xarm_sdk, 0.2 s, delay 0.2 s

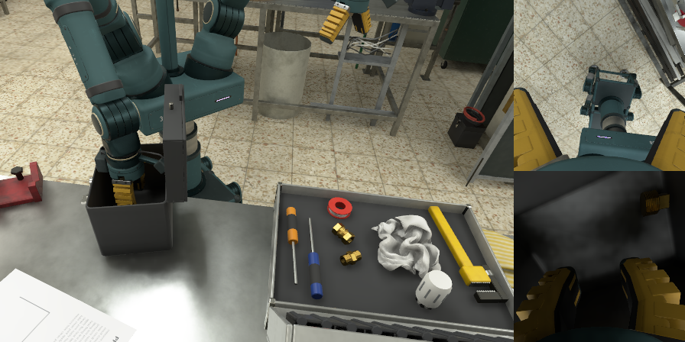R 456 -350 962, 0 0 -100, 74 -67 0, 38. L 546 173 1246, 0 0 -100, 0 -100 0, 87. Camera 1051 -539 1537, -56 52 -64, 64 77 7
right.set_servo_cartesian([455.6, -349.9, 961.6, -179.9, 0.0, 47.9])
right.set_gripper_position(374)
left.set_servo_cartesian([546.2, 172.8, 1246.5, 180.0, 0.0, 0.1])
left.set_gripper_position(848)

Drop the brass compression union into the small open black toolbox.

right.set_servo_cartesian([456.7, -351.1, 969.1, -179.8, 0.0, 47.9])
right.set_gripper_position(360)
left.set_servo_cartesian([546.2, 172.7, 1246.4, 180.0, 0.0, 0.0])
